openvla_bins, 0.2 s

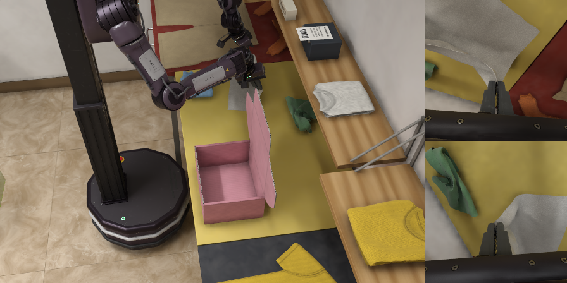R 185 -221 1882, 42 44 79, -91 21 36, 2. L 157 -374 2017, 40 54 74, -40 -62 67, 3. Base. Camera 1397, -1 -66 -75

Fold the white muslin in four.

116 132 132 127 129 129 0 122 132 135 122 131 124 13 128 128 128
